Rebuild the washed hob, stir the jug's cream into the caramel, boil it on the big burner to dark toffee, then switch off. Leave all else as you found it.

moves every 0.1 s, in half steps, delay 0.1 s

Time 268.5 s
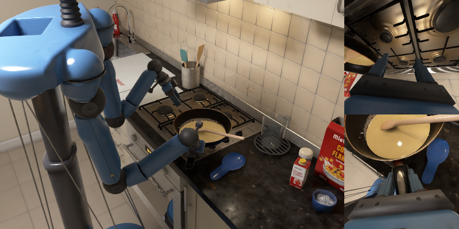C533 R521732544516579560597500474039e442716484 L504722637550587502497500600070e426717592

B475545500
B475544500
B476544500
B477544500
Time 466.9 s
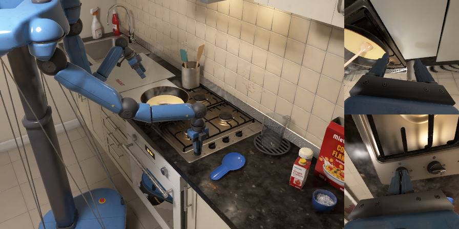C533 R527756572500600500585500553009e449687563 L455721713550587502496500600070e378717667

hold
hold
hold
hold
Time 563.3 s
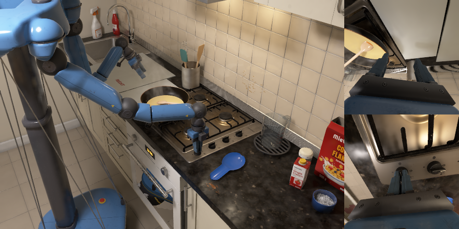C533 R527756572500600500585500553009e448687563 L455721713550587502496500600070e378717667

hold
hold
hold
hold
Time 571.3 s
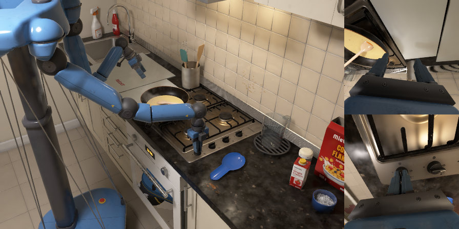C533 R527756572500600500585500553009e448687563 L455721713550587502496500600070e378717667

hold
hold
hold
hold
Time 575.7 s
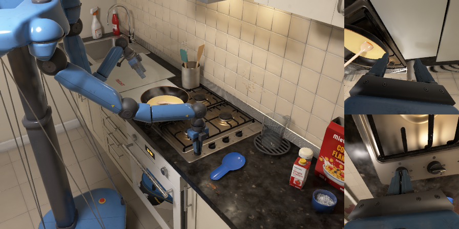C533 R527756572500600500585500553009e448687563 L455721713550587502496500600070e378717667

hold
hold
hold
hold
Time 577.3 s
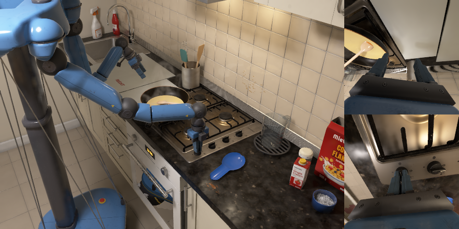C533 R527756572500600500585500553009e448687563 L455721713550587502496500600070e378717667

hold
hold
hold
hold
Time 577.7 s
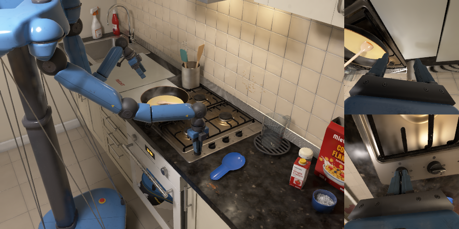C533 R527756572500600500585500553009e448687563 L455721713550587502496500600070e378717667

hold
hold
hold
hold
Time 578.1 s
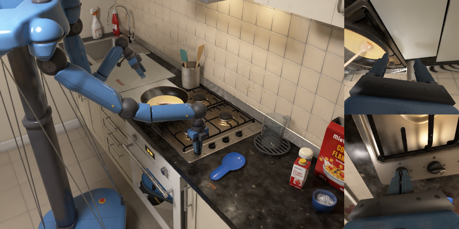C533 R527756572500600500585500553009e448687563 L455721713550587502496500600070e378717667

hold
hold
hold
hold
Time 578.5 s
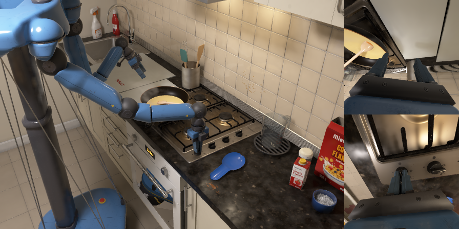C533 R527756572500600500585500553009e448687563 L455721713550587502496500600070e378717667

hold
hold
hold
hold
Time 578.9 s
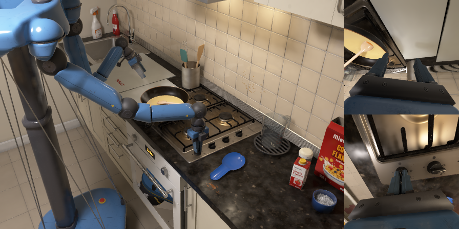C533 R527756572500600500585500553009e448687563 L455721713550587502496500600070e378717667

hold
hold
hold
hold
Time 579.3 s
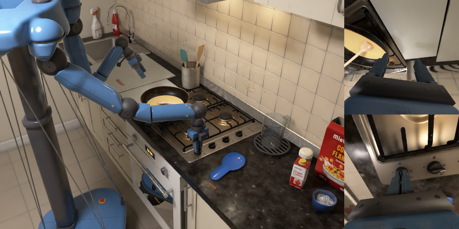C533 R527756572500600500585500553009e448687563 L455721713550587502496500600070e378717667

hold
hold
hold
hold
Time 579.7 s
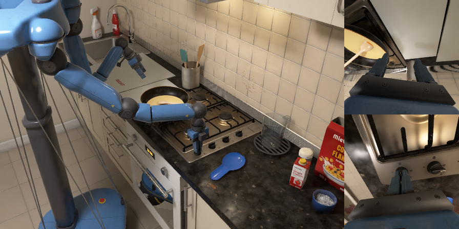C533 R527756572500600500585500553009e448687563 L455721713550587502496500600070e378717667

hold
hold
hold
hold
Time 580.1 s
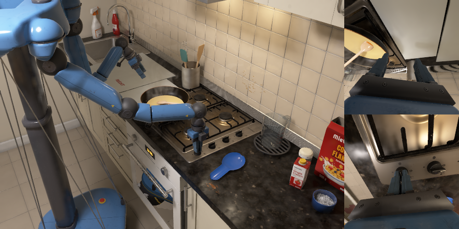C533 R527756572500600500585500553009e448687563 L455721713550587502496500600070e378717667

hold
hold
hold
hold
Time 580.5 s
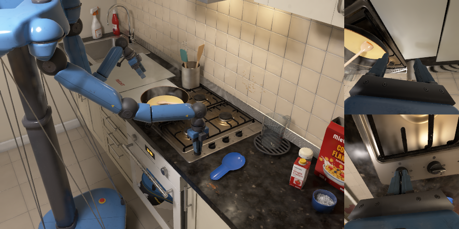C533 R527756572500600500585500553009e448687563 L455721713550587502496500600070e378717667

hold
hold
hold
hold
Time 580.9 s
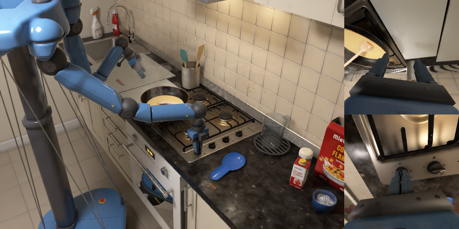C533 R527756572500600500585500553009e448687563 L455721713550587502496500600070e378717667

hold
hold
hold
hold
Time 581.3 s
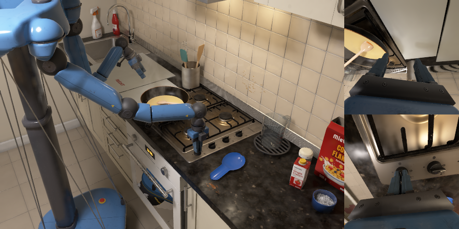C533 R527756572500600500585500553009e448687563 L455721713550587502496500600070e378717667

hold
hold
hold
hold
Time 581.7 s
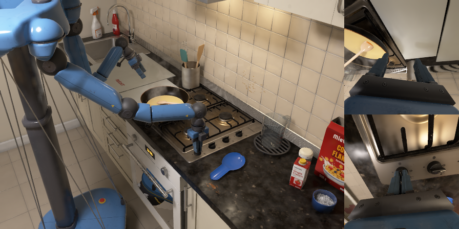C533 R527756572500600500585500553009e448687563 L455721713550587502496500600070e378717667

hold
hold
hold
hold
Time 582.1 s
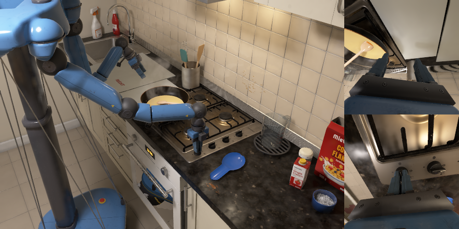C533 R527756572500600500585500553009e448687563 L455721713550587502496500600070e378717667

hold
hold
hold
hold
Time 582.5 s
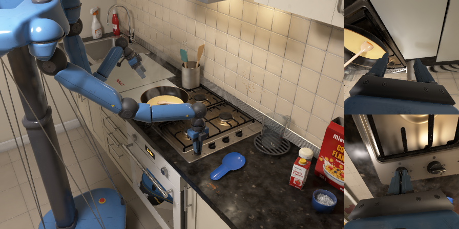C533 R527756572500600500585500553009e448687563 L455721713550587502496500600070e378717667

hold
hold
hold
hold
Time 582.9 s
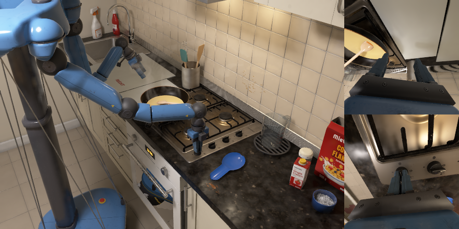C533 R527756572500600500585500553009e448687563 L455721713550587502496500600070e378717667

hold
hold
hold
hold
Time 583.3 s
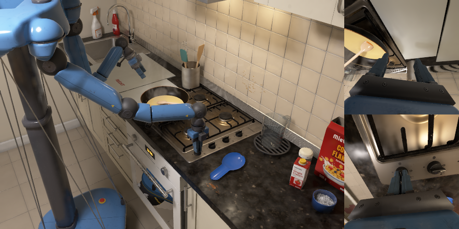C533 R527756572500600500585500553009e448687563 L455721713550587502496500600070e378717667

hold
hold
hold
hold
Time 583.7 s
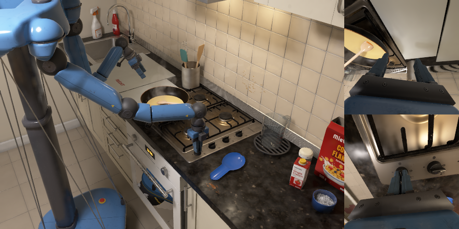C533 R527756572500600500585500553009e448687563 L455721713550587502496500600070e378717667

hold
hold
hold
hold
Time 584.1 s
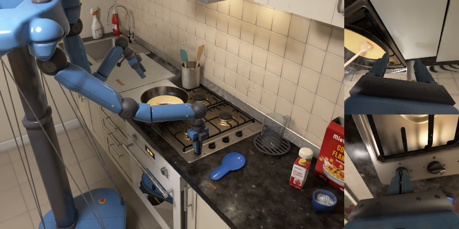C533 R527756572500600500585500553009e448687563 L455721713550587502496500600070e378717667

hold
hold
hold
hold
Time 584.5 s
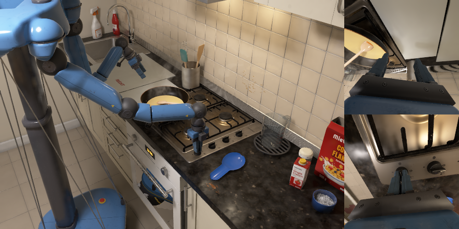C533 R527756572500600500585500553009e448687563 L455721713550587502496500600070e378717667

hold
hold
hold
hold
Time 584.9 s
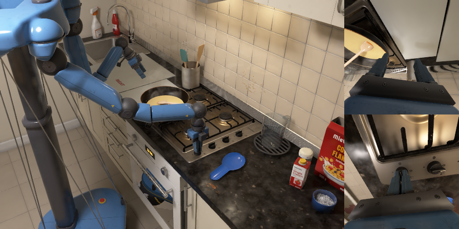C533 R527756572500600500585500553009e448687563 L455721713550587502496500600070e378717667

hold
hold
hold
hold
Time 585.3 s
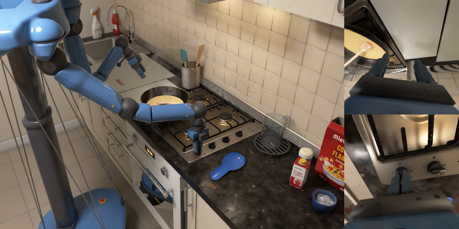C533 R527756572500600500585500553009e448687563 L455721713550587502496500600070e378717667

hold
hold
hold
hold
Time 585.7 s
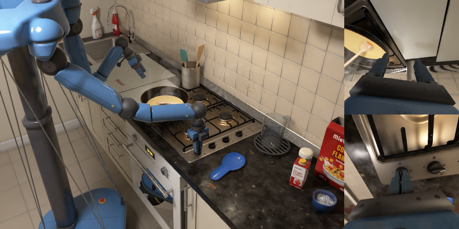C533 R527756572500600500585500553009e448687563 L455721713550587502496500600070e378717667

hold
hold
hold
hold
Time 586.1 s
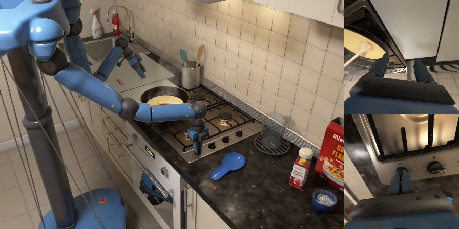C533 R527756572500600500585500553009e448687563 L455721713550587502496500600070e378717667

hold
hold
hold
hold
